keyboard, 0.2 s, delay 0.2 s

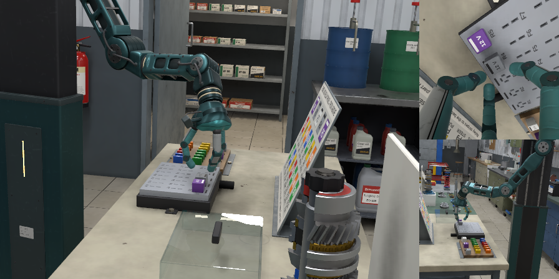R 17 382 1253, 0 100 -2, -36 2 93, 31, tips 0 -14 153, 37 21 152, -12 7 153. Base. Camera 480, 1 25 97, 100 -5 0

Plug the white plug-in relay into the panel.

> d7 r1 w46
